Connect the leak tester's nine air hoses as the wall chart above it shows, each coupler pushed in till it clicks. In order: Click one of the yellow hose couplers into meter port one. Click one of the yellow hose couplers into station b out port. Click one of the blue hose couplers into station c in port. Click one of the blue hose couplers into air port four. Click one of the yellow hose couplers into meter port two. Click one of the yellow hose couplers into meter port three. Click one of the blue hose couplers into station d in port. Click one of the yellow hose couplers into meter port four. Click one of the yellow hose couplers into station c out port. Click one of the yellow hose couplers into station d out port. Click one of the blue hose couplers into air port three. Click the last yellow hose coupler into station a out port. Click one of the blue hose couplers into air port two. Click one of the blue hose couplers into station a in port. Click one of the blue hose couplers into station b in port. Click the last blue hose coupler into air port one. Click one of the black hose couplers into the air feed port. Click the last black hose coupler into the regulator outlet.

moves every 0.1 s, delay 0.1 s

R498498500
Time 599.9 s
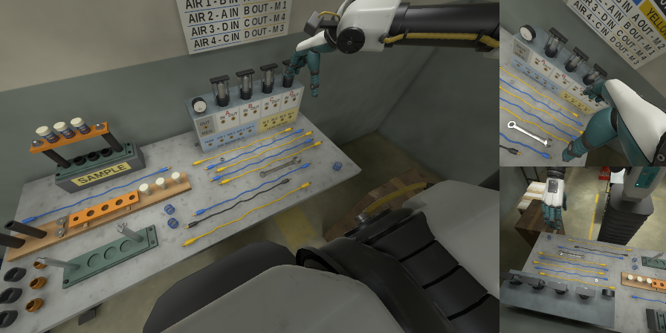C553 R537569377500600500454500589096t515488623i521606624m504606625r487607622l472604602e602516295 E473553

Rm500498500
R499499499i498500500m500481499r500489501l500498501
R499499499i496500500m500456485r500458494l502476507
Ri495500500m502446462r502437467l506446496
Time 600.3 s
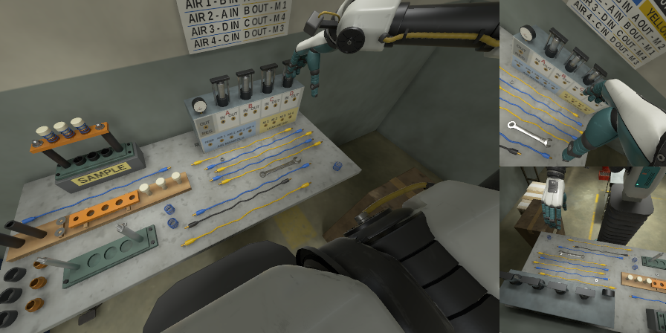C553 R537569377500600500454500589096t515488623i520606624m504593625r487598622l472602604e602516295 E473553

Rm502460457r503451448l507440468
Ri498500500m502484470l505463455
Rl501490466
Rm500499494
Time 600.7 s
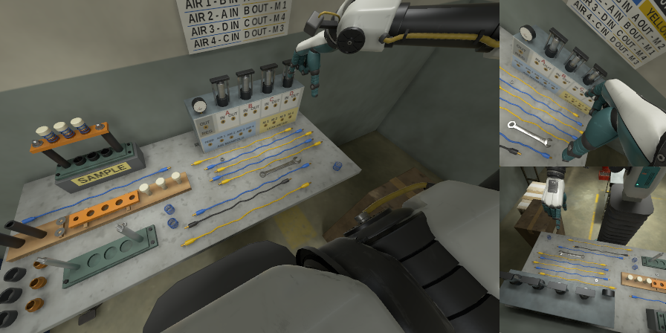C553 R537569377500600500455500589072t515488623i516605624m506544579r490540572l479537569e602516295 E473553

Rm500500496r500500498l500502495
R499502500r500501496l501501497
R499509500e502515502
R498517500r500500498e502524502
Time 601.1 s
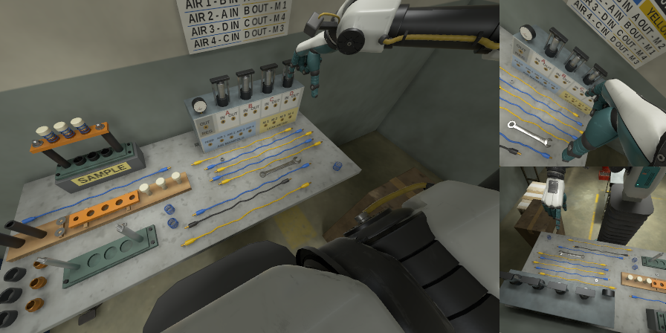C553 R537569377500600500455500589072t515488623i515606624m506544575r490540568l479539560e603517295 E473553

R498522500r500500499e502531502
R498518500e502530501
R499512499e502524500
hold
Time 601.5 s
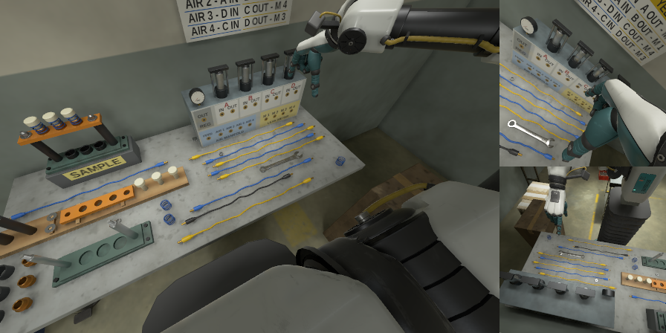C554 R537569376500600500455500589072t515488623i515606624m506544575r490540566l479539560e604517295 E473553

hold
hold
hold
hold
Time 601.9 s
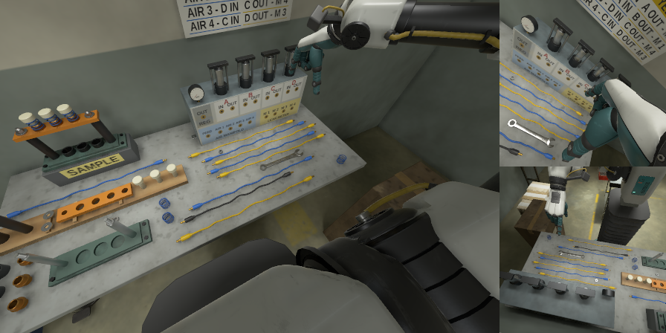C554 R537568376500600500455500589072t515488623i515606624m506544575r490540566l479539560e604518294 E473553

hold
B499498502
B497493505
B494487510
B491482515
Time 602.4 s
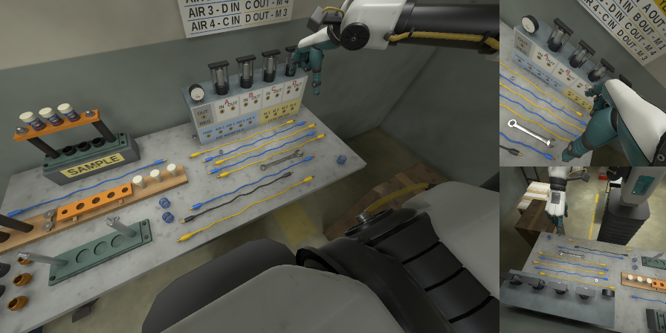C554 R538568376500600500455500589072t515488623i515606624m506544575r490540566l479539560e605518294 E473553

R502498499 B488476519
B486471523
B485468526
B484466528
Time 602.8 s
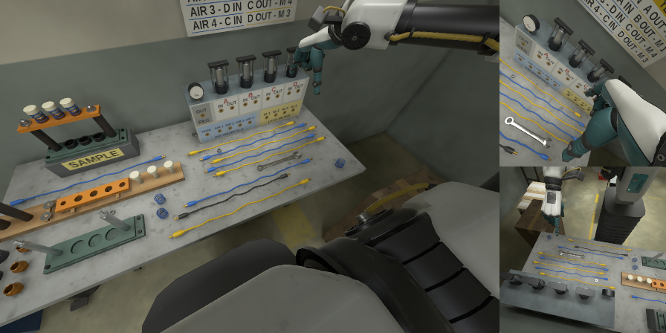C554 R538568376500600500455500589072t515488623i515606624m506544575r490540566l479539560e605519294 E473553

B483464529
B483464529
B483464529
B484466528
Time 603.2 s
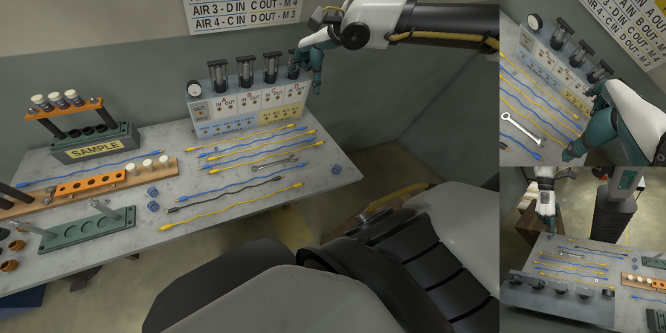C554 R538568376500600500455500589072t515488623i515606624m506544575r490540566l479539560e604518294 E473553

B484468526
B486472523
B489476519
B491481515
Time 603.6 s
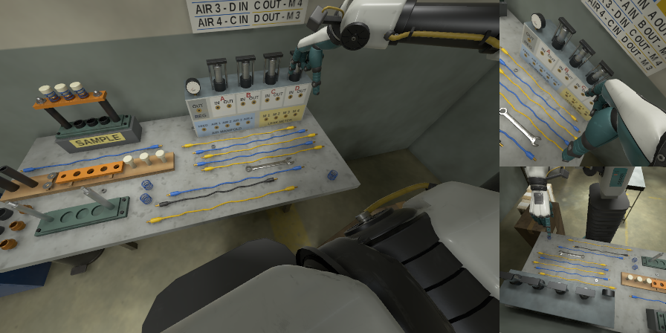C554 R537568376500600500455500589072t515488623i515606624m506544575r490540566l479539560e603518294 E473553

B494488510
B497494505
hold
hold
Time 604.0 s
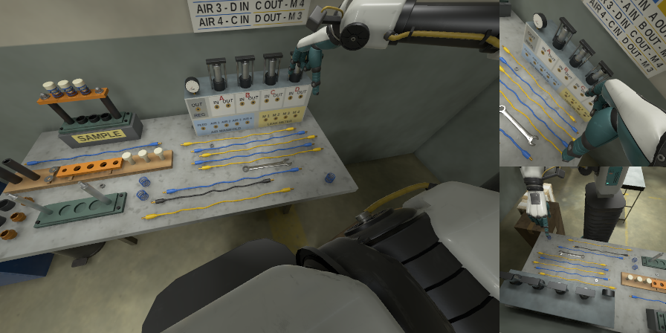C554 R537568375500600500454500589072t515488623i515606624m506544575r490540566l479539560e603517294 E473553

hold
hold
hold
hold
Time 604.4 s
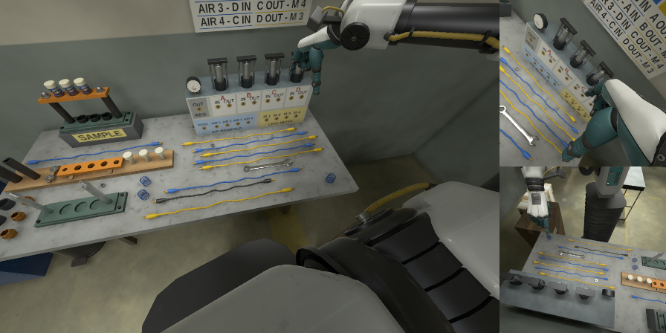C554 R538568376500600500455500589072t515488623i515606624m506544575r490540566l479539560e604518294 E473553

hold
hold
hold
R499500501
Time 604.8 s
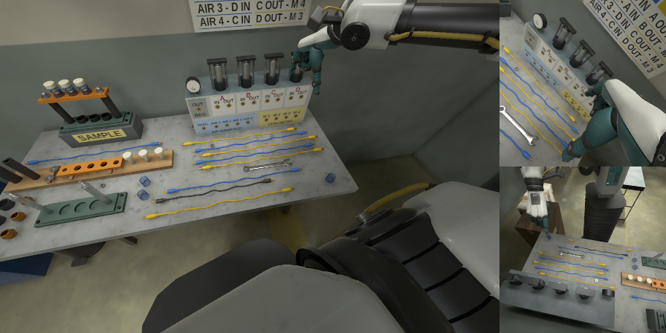C554 R537568376500600500455500589072t515488623i515606624m506544575r490540566l479539560e604518294 E473553

R500502503501499500500
R501505505502499500500
R502508508503498501500
R502511510503498501500
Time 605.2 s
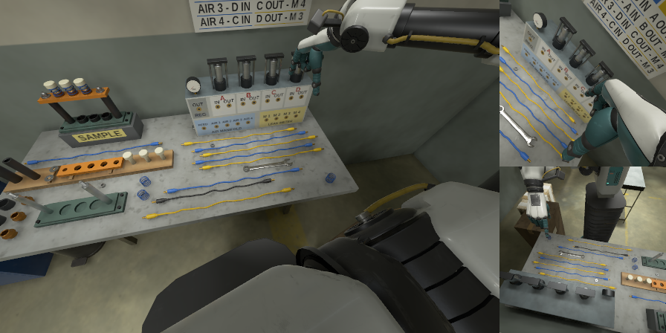C554 R538569377500600501454499589072t515488623i515606624m506544575r490540566l479539560e605521295 E473553

R503515512504498501500
R503519514505498500500
R504523515506498500500
R504526515506498500500
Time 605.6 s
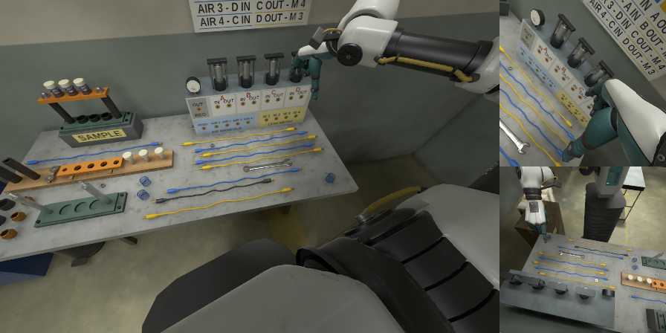C554 R539575382498600506451494587072t515488623i515606624m506544575r490540566l479539560e607533298 E473553

R504528514506498501500
R503530513505499500500
R502532511505500500500e495549502
R502533510505501499500
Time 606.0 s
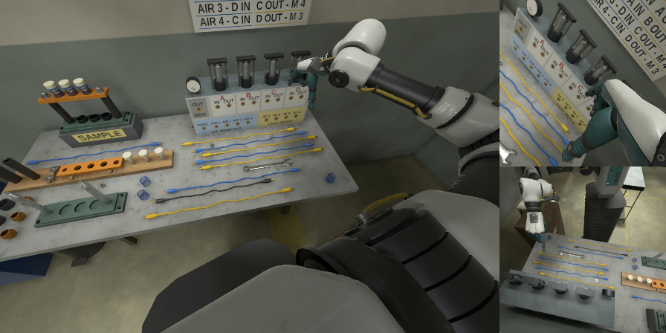C554 R541587388497599514449487585072t515488623i515606624m506544575r490540566l479539560e607556300 E473553

R500534508505501499500
R500532505504501499500
R499529503503502499500
R499527502503502498500
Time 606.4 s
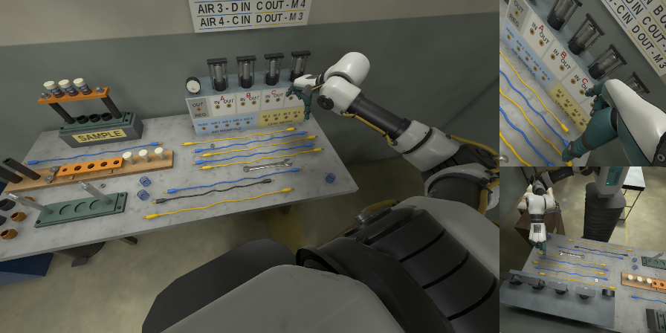C554 R543601392498598520450482585072t515488623i515606624m506544575r490540566l479539560e604575299 E473553

R498523501
R498518500501501499500
R498513499501501499500
R498508499
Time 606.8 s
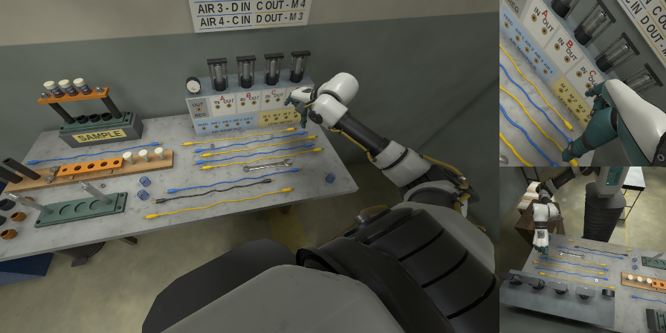C554 R543611392500597522451480585072t515488623i515606624m506544575r490540566l479539560e599588297 E473553

hold
hold
hold
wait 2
R498497499
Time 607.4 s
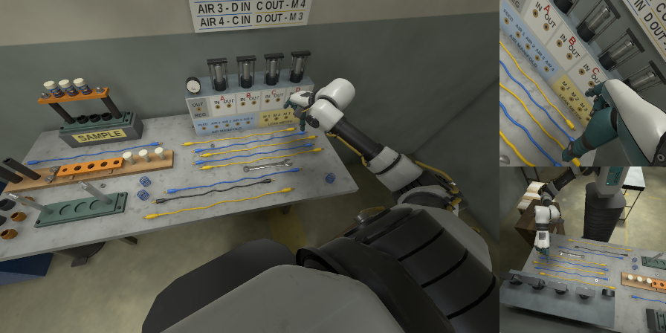C554 R542614392501597523452480585072t515488623i515606624m506544575r490540566l479539560e598591296 E473553

hold
R498497499
hold
hold
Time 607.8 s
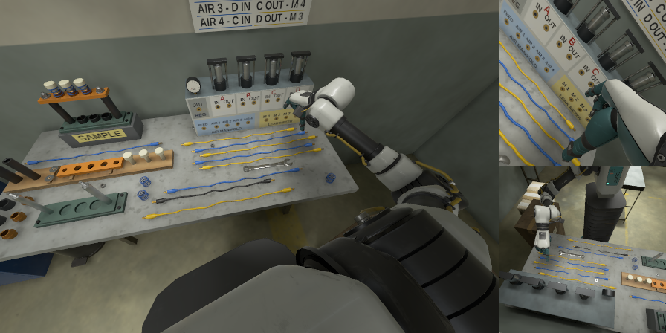C554 R542613392501597523452480585072t515488623i515606624m506544575r490540566l479539560e598591296 E473553

hold
E502491
E507469
E514442
E517426
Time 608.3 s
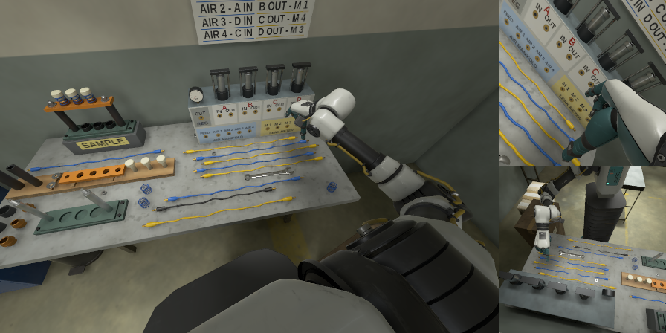C550 R545615391501597523453480586072t515488623i515606624m506544575r490540566l479539560e599592293 E474549

E516431
hold
hold
hold
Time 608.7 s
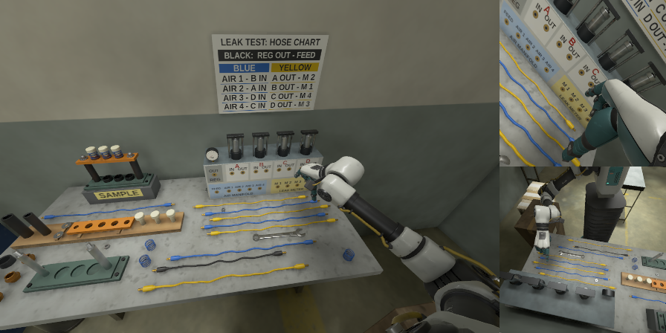C535 R554620385503597523458480589072t515488623i515606624m506544575r490540566l479539560e602597284 E478534

hold
hold
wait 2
R499503503500502497500t500508502i500493502
R500509508500505494500t500512501i500489501
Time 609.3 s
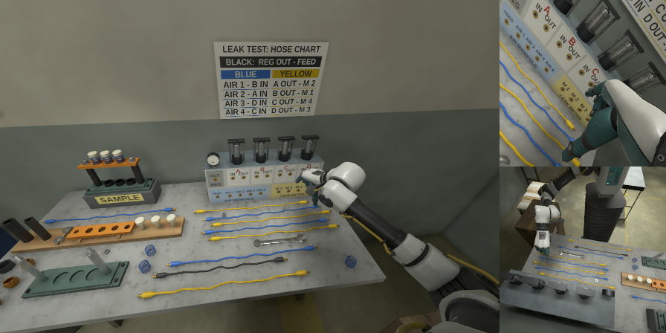C534 R555620385503597523459480589072t515488623i515605624m506544575r490540566l479539560e602598284 E478533

R499517514500507490500t500512501i500487501
R499523518500509487500t500510498i500488495
R498529522499511484500t500509493i500488487
R499535527498514481500t500512485i500488483
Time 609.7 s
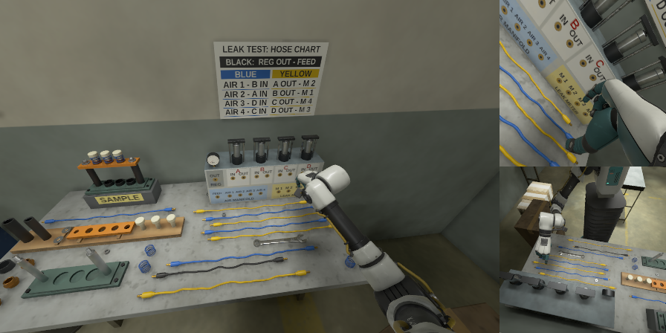C534 R556628391519596522466486593047t515504624i515587623m506544575r490540566l479539560e584615288 E478533

R499538529497514479500t501510485i501490488
R499537528496513479500t501511489i501490495
R499531523497510483500t500504497i500500499
R499522516498506488500t500511496i501492496m500500497r500500498l500500498
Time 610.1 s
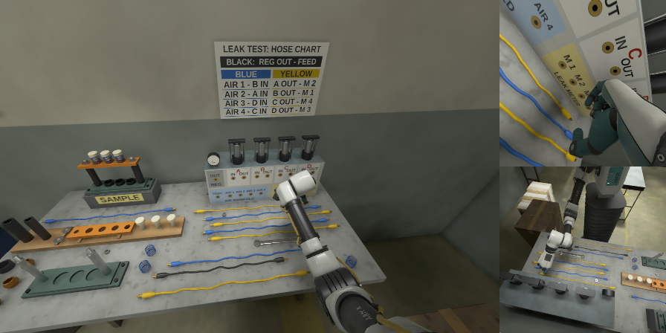C534 R557643402546588511481498598025t516518607i516573608m506544575r490540566l479539560e553623297 E478533

R500512509500503493500t500504499i500497500m500500499r500500499l500500499
R500504503
Rt501499501m500500501r500500501l500500501
Rt500505498i501492497m500500499r500500499l500500499
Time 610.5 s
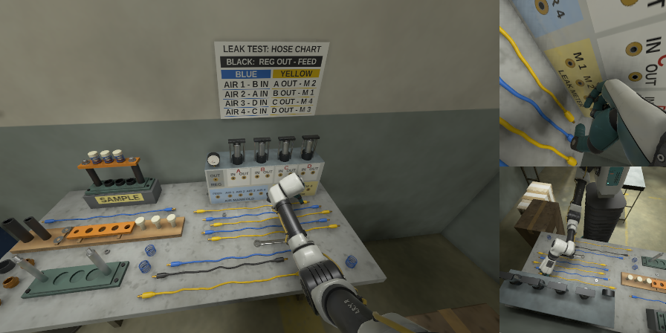C534 R557648405554584508485500599019t516523606i517570608m506544573r490540565l479539559e545621300 E478533

Rt500501500i500501500m500500501r500500501l500500501
Rt500499500i500502500
Ri499504501r500500501l500500501
R501498499
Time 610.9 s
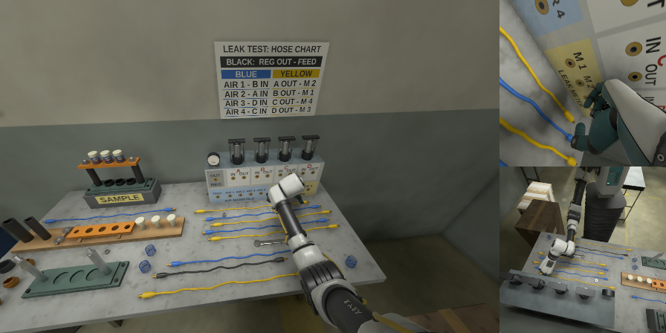C534 R557648405554584508485500599018t517524606i517569607m506544574r490540566l479539560e545621300 E478533

hold
hold
hold
R504503500500500496500t499495500i499505500
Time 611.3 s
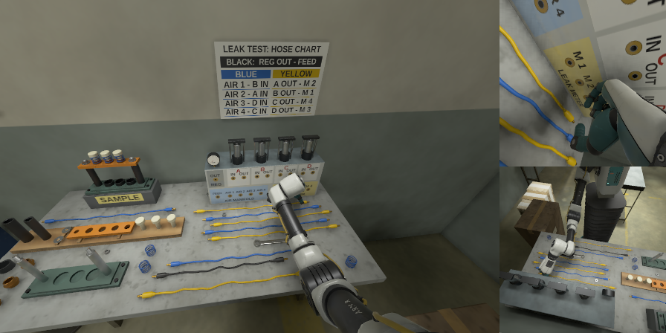C534 R558648405554584508485500599019t517524606i517570607m506544574r490540566l479539560e545621300 E478533

R508510501501501492500
R513518503502501488500t500496500
R516522505503500485500
R517525506502500485500i500502500
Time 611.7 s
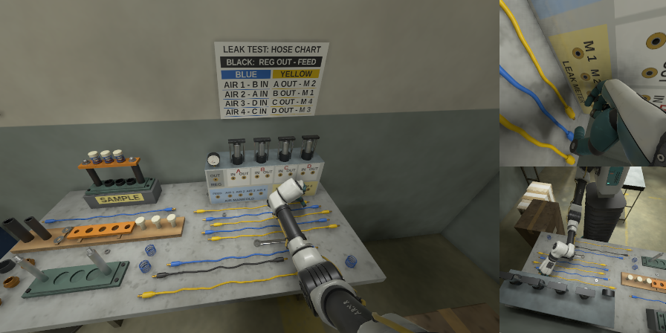C534 R562653407564577509486500599025t516519606i517573607m506544574r490540566l479539560e544622300 E478533

R515525506501500488500i500503500
R510519505500500493500i500504500
R505512504
R502506502i499506500
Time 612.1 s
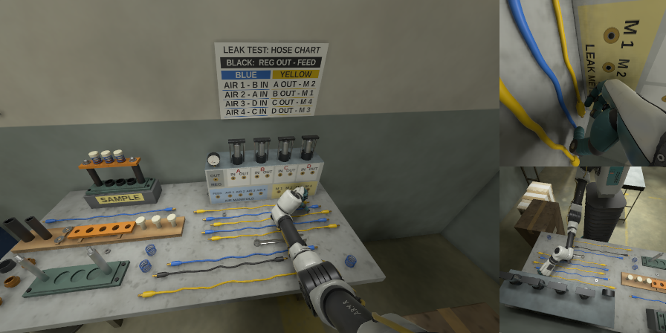C534 R568662408573567512485499599025t516519606i517572607m506544574r490540566l479539560e544622301 E478533

R500503501
R500504501i499506500
R499505502
Ri500505500
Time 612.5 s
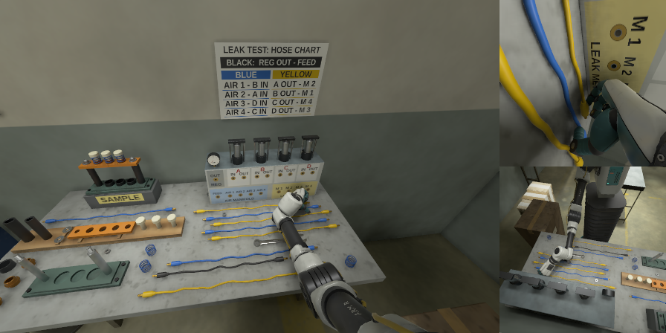C534 R569664408573567512484499599026t516519606i516574607m506544574r490540566l479539560e544622300 E478533

R498501502t500504500i500498500
Ri500496500
Ri501495500
Rt501503500i500495500
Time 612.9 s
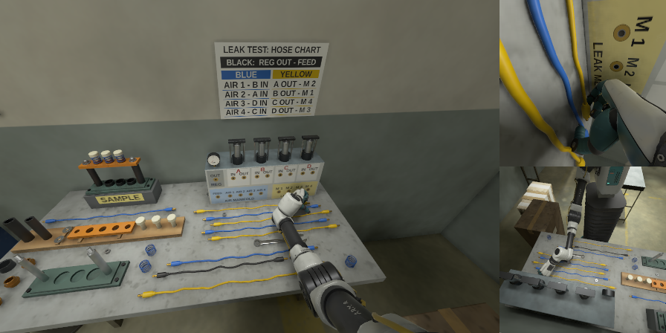C534 R569664408573567512485499599021t516521606i517571607m506544574r490540566l479539560e544622300 E478533

Ri500495500
Rt501503500i500495500
Rt501503500i501495500
Rt501504500i501495500
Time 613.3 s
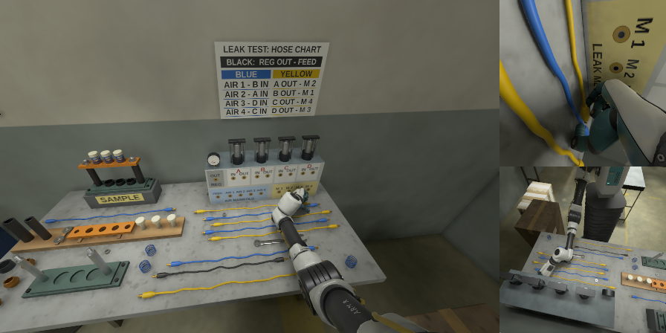C534 R569664408574567512485499599016t516524606i517566608m506544574r490540566l479539560e544621300 E478533

Rt501504500i501495500
Rt501504500i501495500
Ri501494500
Rt500503500i500499499
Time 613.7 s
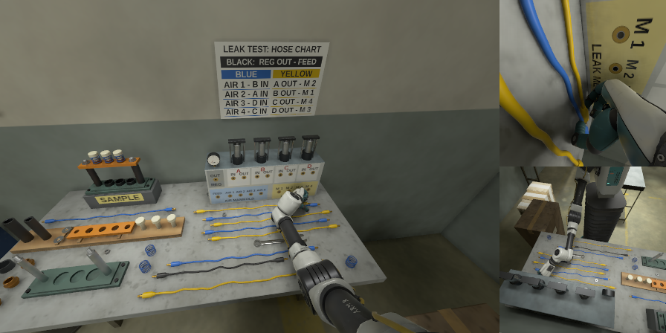C534 R568664408574567511485500599011t517528606i518564609m506544574r490540566l479539560e543621301 E478533

Rt500504500
Rt501509496i502489494m500500498r500500498l500500499
Rt502518491i504480489m500500497r500500497l500500497
Rt504525485i506474483m500500497r500500497l501500497
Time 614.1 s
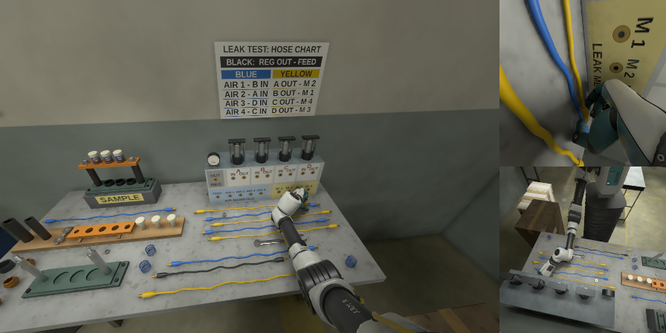C534 R568664408574567511485500599007t517531606i518563608m506544573r490540565l479539559e543621301 E478533

Rm500500497r500500497
Ri506474482m500500497r500500497l501501498
Rt505521489i506476482m500500497r500500497l500500498
Rt505521489i506475482m500500497r500500497l500500498
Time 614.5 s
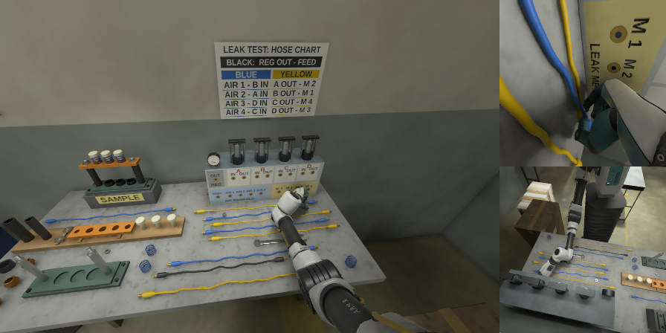C534 R569663409574567511485500599002t516535603i518560608m506544569r490540561l479540556e543621301 E478533

Rt505522488i506474481m500500497r500500497l500500498
Rm500500497l500501498
hold
Rt505522486i506473479m500501497r499501498l500501498
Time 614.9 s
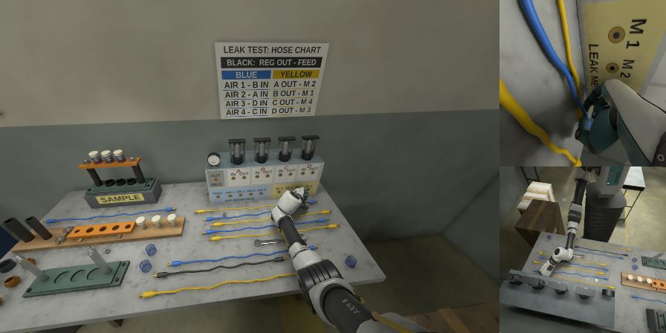C534 R569663409574567511485499599001t516536604i518561609m506544565r491540558l479540553e544621302 E478533

R500504498
R500500498
R500492498499499500500r500502499l500501499
R499482498500495499500
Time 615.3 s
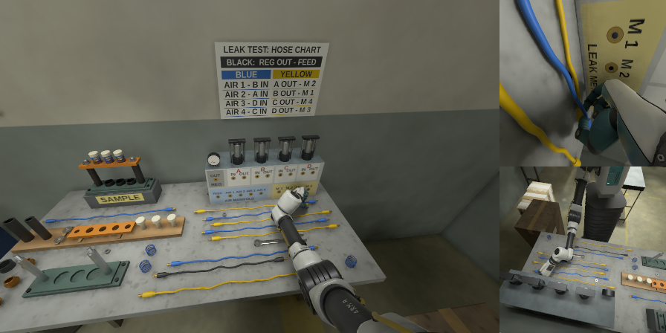C534 R568662408573567511485500599001t516537604i518561610m506545563r490541557l478541551e544621301 E478533

R497472497501488499500t504521487i506473480
R495467494501482499500t504517490i505476484m500501499r500501499l500500499
R494464493500476499500t503514493i504480487m500501498r500501498l500501498
R492463493500472498500t502514493i504481487l500500499
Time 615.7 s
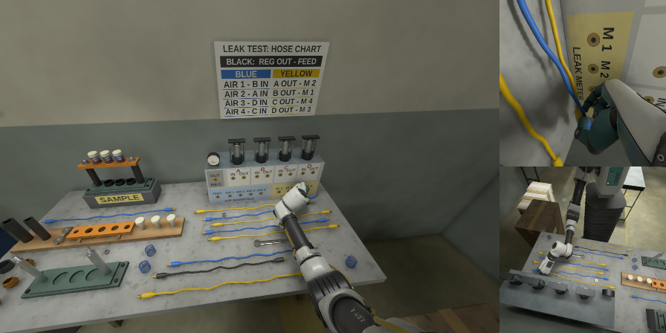C534 R567652407571566525467500595001t518537605i518559610m506546562r490543556l478542550e549624295 E478533

R492464494501470498500t502514493i504483488m500499500r500501500
R492465494501471499500t502516491i504481486l501500501
R492465494501471499500t502519489i505479484
R491466494501470499500t503521487i506477482m500500501
